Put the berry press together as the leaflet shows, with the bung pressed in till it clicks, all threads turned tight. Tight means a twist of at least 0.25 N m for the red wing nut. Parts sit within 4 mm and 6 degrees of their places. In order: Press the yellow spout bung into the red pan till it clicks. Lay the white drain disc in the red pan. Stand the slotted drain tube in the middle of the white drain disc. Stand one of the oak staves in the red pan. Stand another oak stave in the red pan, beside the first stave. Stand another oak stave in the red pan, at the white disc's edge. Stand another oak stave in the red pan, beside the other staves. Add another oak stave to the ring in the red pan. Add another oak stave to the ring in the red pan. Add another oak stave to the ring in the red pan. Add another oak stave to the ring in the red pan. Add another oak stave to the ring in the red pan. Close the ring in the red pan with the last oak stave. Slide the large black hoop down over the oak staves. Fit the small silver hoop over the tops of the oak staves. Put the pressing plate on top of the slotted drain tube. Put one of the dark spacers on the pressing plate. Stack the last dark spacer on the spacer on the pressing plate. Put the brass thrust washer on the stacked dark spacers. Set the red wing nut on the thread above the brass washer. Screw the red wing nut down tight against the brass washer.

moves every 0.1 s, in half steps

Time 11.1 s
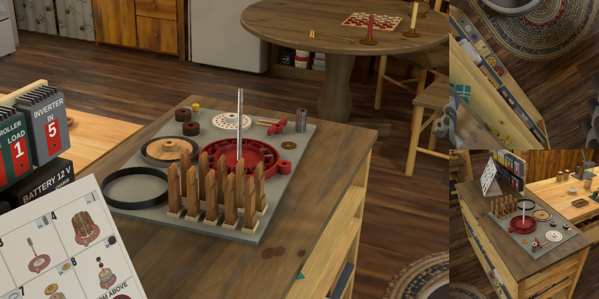C528 R624634507500600500546500411152t500408676i530590678m500590678r470590678e681516567

B560500500
B564500499
B566500499
B566500499
B565500500
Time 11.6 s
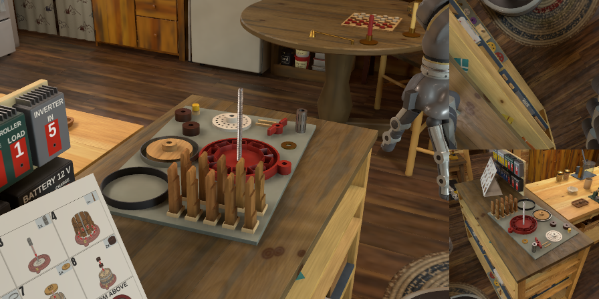C528 R589634489500600500546500411152t500408676i530590678m500590678r470590678e650516550

B562500500
B557500499
B550500499
B543500500
B535500500
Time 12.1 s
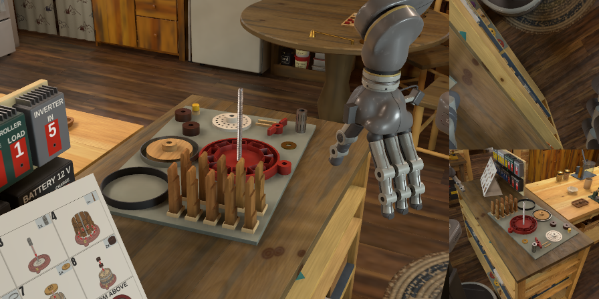C528 R562634476500600500546500411152t500408676i530590678m500590678r470590678e623516536

B525500500
B514500500
B505500499
B500500493
B499500483
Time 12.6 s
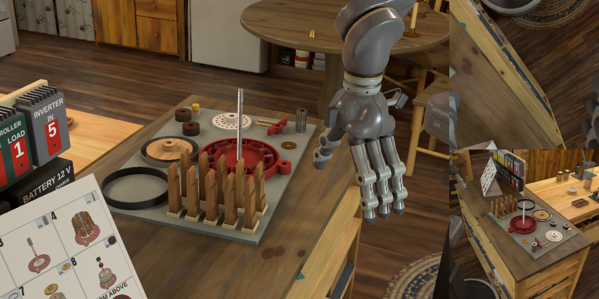C528 R556634473500600500545500411152t500408676i530590678m500590678r470590678e616516533

B500500472
R497502504 B500500462
B500500454
R500502502 B500500446
B500500438
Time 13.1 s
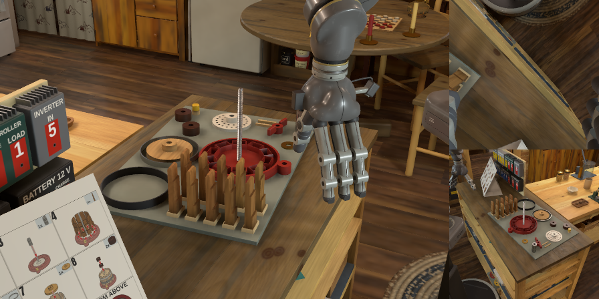C528 R543633491500600500531500405152t500408676i530590678m500590678r470590678e613516541

B500500432
R500502502 B500500428
R500502502 B500500424
B500500422
B500500422
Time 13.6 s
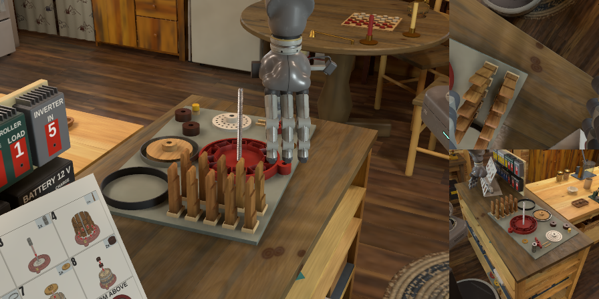C528 R528634526500600500503500400152t500408676i530590678m500590678r470590678e609516555

B500500423
B500500425
B500500429
B500500433
B500500440
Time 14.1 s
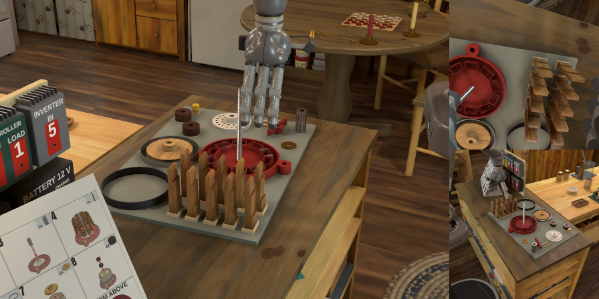C528 R524634564500600500475500403152t500408676i530590678m500590678r470590678e609516569

B500500448
B500500456
B500500465
R500502497 B500500475
B500500486
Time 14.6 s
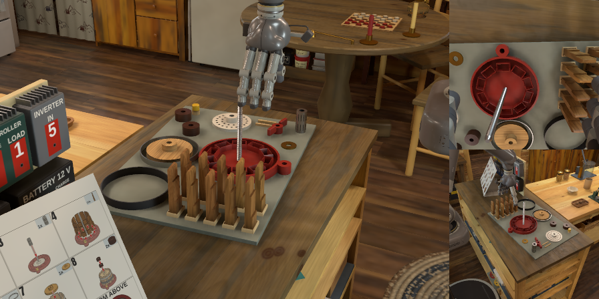C528 R526634586500600500460500408152t500408676i530590678m500590678r470590678e611516577

R499502496
hold
R500502500
hold
hold
hold
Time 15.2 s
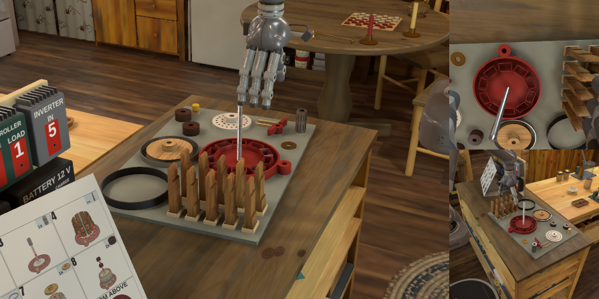C528 R526634586500600500460500409152t500408676i530590678m500590678r470590678e611516577

Ri500501500r500501500
Ri500508497r500508497
Ri500517491r500517491
Ri500528483r500528483
Ri500524485r500524485
Ri500518487r500518487
